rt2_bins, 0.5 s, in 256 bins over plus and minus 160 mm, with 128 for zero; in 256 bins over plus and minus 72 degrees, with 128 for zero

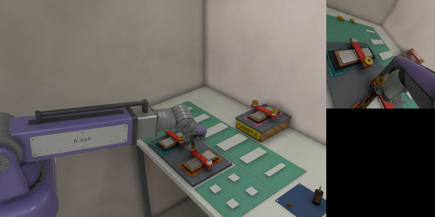R 642 124 61, -1 0 -100, 76 65 -1, 2, tips 12 31 121, 16 64 123, 7 32 72, -8 28 65, -17 31 57. Base. Camera 274 -715 766, 26 83 -50, 94 -34 -7

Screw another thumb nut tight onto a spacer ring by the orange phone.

0 128 128 128 128 128 88 255 129 129 127 128 128 128 128 129 127 127 129 126 128 128 128 128 128 128
